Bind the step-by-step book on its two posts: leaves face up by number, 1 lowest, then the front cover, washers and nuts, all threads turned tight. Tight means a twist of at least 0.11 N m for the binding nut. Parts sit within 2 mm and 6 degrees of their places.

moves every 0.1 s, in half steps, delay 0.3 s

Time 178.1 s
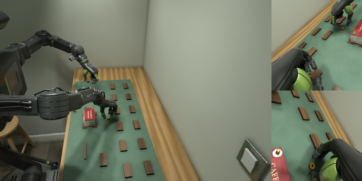C533 R471683465500600500563500578030t515524624i524569625m506570625r490540566l478539560e437605378 L434670523494598480404500528008t518470607i518436608m507457574r490460566l479461559e347616576

R502508500
R504516499
R502518500
R500516498
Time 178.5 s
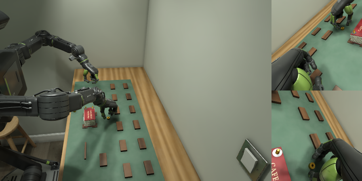C533 R471684465500600501563500578030t515524625i524569625m506570625r490540566l478539560e437606378 L434670524494598480404499528008t518470607i518436608m507457574r490460566l479461559e348616576

hold
R498500498
hold
hold
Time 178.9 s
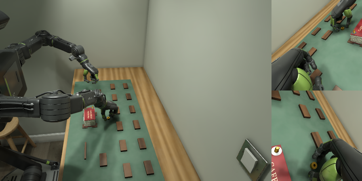C533 R471688465500600500563500578030t515524625i524569625m506570625r490540566l478539560e437608379 L434670523494598480404499528008t518470607i518436608m507457574r490460566l479461559e348616576

Rt500506500i500496500m500496500
hold
R500498498t500506500i500496500m500496500
Rt500505500i500496500m500496500
Rt500504500i500496500m500496500
